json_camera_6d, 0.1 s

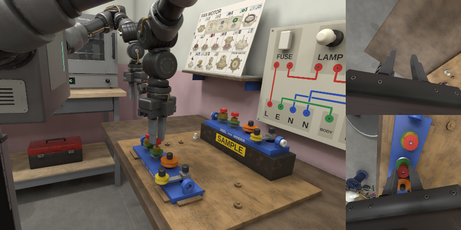R -46 67 611, -5 96 26, 61 -17 77, 25. L -175 -81 980, -5 97 26, 83 18 -53, 33. Camera 316, 5 -97 -26
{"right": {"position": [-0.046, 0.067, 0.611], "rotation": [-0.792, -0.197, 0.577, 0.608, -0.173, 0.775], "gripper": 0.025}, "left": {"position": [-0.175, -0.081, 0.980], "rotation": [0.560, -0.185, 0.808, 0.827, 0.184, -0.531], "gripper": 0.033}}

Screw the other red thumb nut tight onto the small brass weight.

{"right": {"position": [-0.046, 0.067, 0.611], "rotation": [-0.406, -0.257, 0.877, 0.912, -0.059, 0.405], "gripper": 0.000}, "left": {"position": [-0.175, -0.081, 0.980], "rotation": [0.560, -0.186, 0.808, 0.827, 0.185, -0.531], "gripper": 0.033}}
